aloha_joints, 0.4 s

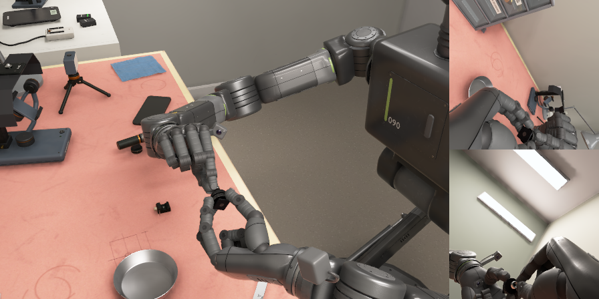R joints 79 15 -58 62 -13 47 85, 595 97 222, 8 96 -27, -5 27 96, 0, tips 13 44 122, 17 50 124, 6 44 67, -10 41 59, -21 41 54. L joints 73 50 -52 89 128 -41 71, 594 130 212, -8 -97 22, -84 19 51, 14, tips 13 -30 124, 23 -58 126, 6 -60 125, -10 -43 56, -22 -42 51. Torso joints 209. Camera 771 526 616, -34 -74 -58, -91 42 0
[1.277, 0.881, -0.906, 1.550, 2.243, -0.723, 1.243, 0.15, 0.013, -0.030, 0.124, 0.023, -0.058, 0.126, 0.006, -0.060, 0.125, -0.010, -0.043, 0.056, -0.022, -0.042, 0.051, 1.381, 0.260, -1.013, 1.085, -0.221, 0.828, 1.492, 0.00, 0.013, 0.044, 0.122, 0.017, 0.050, 0.124, 0.006, 0.044, 0.067, -0.010, 0.041, 0.059, -0.021, 0.041, 0.054, 0.209]

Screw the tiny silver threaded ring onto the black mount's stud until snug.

[1.278, 0.881, -0.907, 1.550, 2.241, -0.718, 1.246, 0.00, 0.018, -0.054, 0.116, 0.021, -0.045, 0.120, 0.005, -0.050, 0.120, -0.011, -0.042, 0.056, -0.022, -0.042, 0.051, 1.431, 0.446, -1.216, 1.516, -0.006, 0.080, 2.025, 0.00, 0.016, 0.046, 0.122, 0.018, 0.047, 0.123, 0.006, 0.043, 0.066, -0.010, 0.042, 0.059, -0.021, 0.041, 0.054, 0.209]
